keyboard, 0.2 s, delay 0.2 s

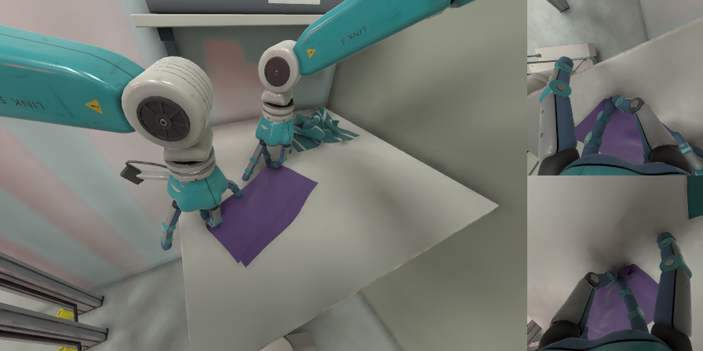R 18 275 355, -7 100 6, 71 9 -70, 0, tips 0 -5 124, 75 0 122, 0 7 123, -85 0 118. L -105 276 191, -9 99 6, -71 -11 69, 0, tips 0 4 123, 75 0 122, 0 -8 123, -75 0 122. Base. Head -6 42. Camera 297, 0 67 74, 100 0 0

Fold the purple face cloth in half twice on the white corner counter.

-
